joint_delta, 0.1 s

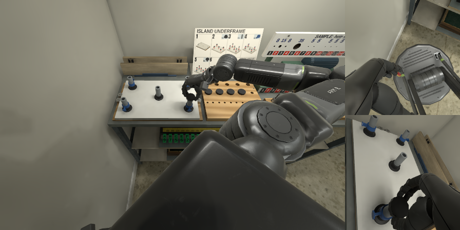R joints 97 114 -110 128 72 -44 14, 290 -444 949, 0 2 -100, 100 9 0, 38, tips 15 19 124, 24 71 125, 6 71 126, -10 43 56, -22 42 51. L joints -34 10 -4 140 22 -102 29, 101 145 789, -61 -35 -71, -75 -2 66, 96, tips 15 12 123, 21 -106 124, 4 -106 125, -13 -107 122, -28 -104 102. Torso joints 336. Base. Head -46 54. Camera 45 -54 1417, 40 -42 -81, -72 -69 1

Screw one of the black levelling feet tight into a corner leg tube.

R543491449564278397854485t501519496i499491498m500491498r500499500l501500500 L500500500500500500501500 B500500500 E501499
